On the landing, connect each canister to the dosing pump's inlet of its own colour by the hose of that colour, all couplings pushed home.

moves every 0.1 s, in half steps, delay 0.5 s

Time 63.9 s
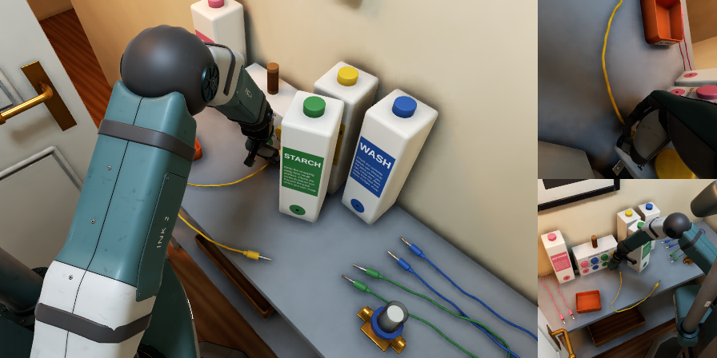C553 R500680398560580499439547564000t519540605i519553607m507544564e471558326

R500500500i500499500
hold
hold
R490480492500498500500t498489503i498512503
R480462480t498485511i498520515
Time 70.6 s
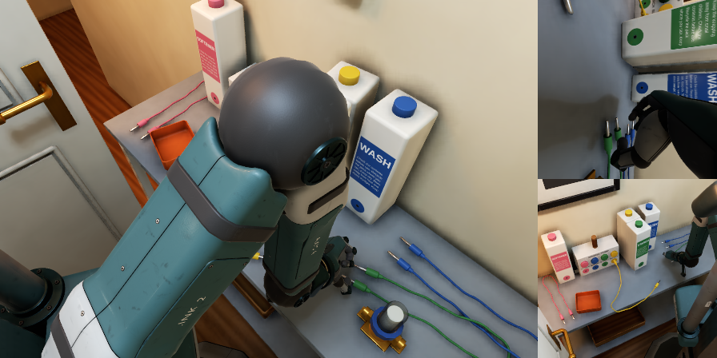C553 R539678320563577487521500598022t516521606i517573607m506543574e500547296

R499524498i500500501
R500518500i500498500m500500499
R500514500t500501500i500499500m500501500
Ri500498499m500500499
R500502500i500501500m500500501
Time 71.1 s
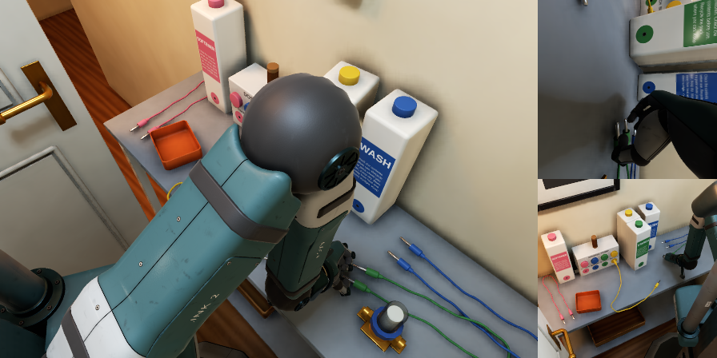C553 R539684320563577487521500598014t517526606i517567607m506543574e504552298

hold
Rt500505500i500496500
hold
hold
Ri501495500
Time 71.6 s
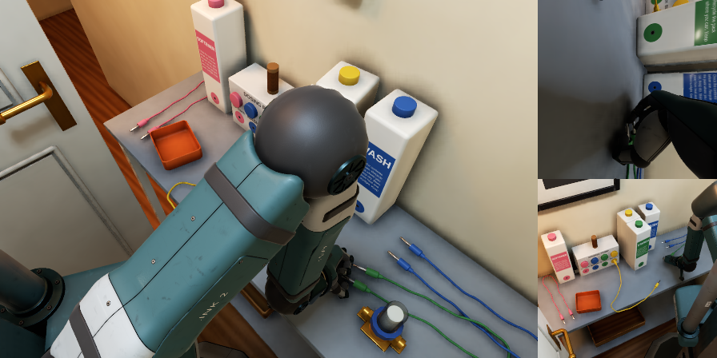C553 R539688320563577486521500598013t517527606i517566607m506544574e506557300

Rt500502500
Rt500498500i500495500
Rt500496500i500495500
Ri500495500
Ri500495500
Ri500495500
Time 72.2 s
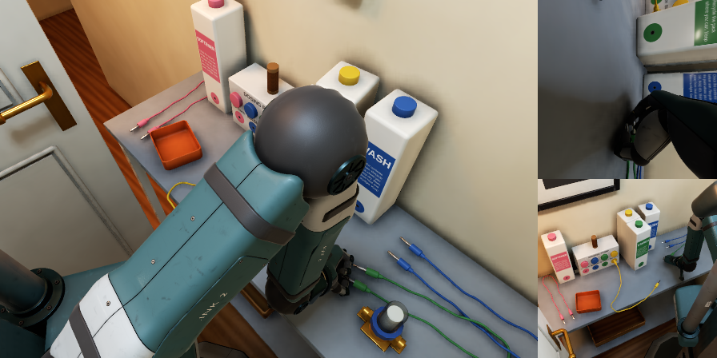C553 R540688320563577487521500598005t517532606i518561608m506543575e506557300

Rt500502500i500499500m500500499
Rt501505499i501498499m500500498
Rt501507498i501496497m500500497
Rt501506497i501495497m500500497
Rt500503499i500497499m500500497
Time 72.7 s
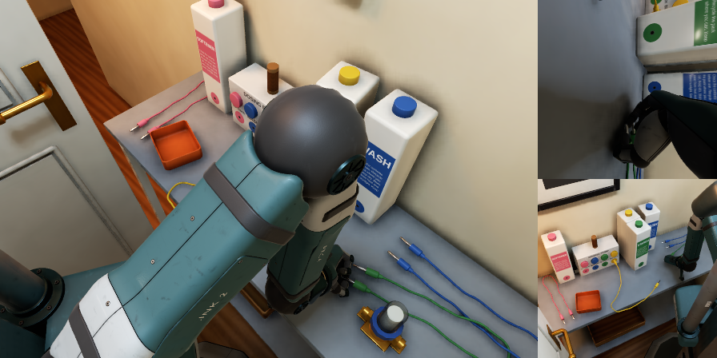C553 R540688320563577487521500598005t517529606i519554608m506543575e506557300

Rt500501500i500498500m500500497
Rm500500497
Rm500500497
hold
hold
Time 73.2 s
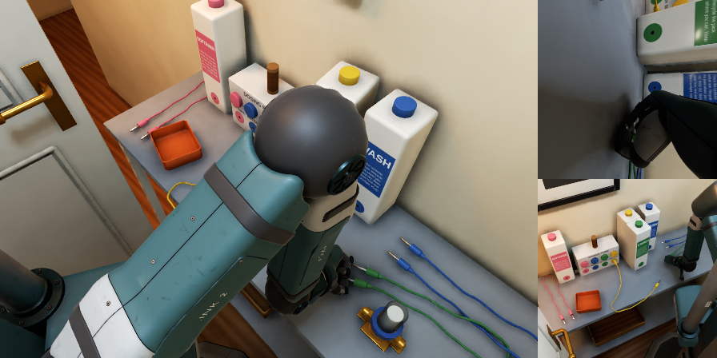C553 R539688320563577486521500598000t518534605i519552606m507543571e506557300

R493500500
R486498500501500502500
R476496499502498503500
R469496496500498504500
R461498494500498504500
R455498496502496506500
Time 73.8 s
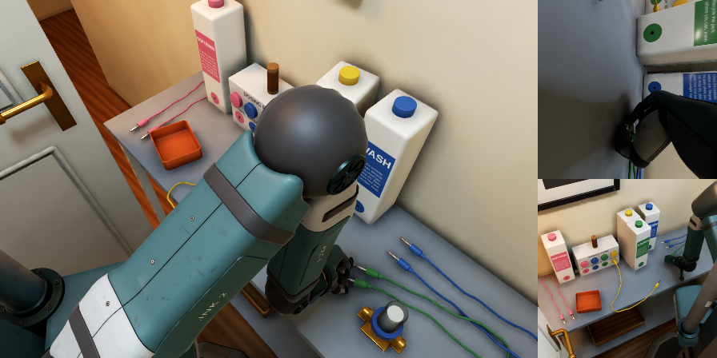C553 R539688320563577487521500598000t518534606i519552607m507544567e506557300

R456500498
R463502498500496504500
R473504498
R480502499499498503500
Ri500499500
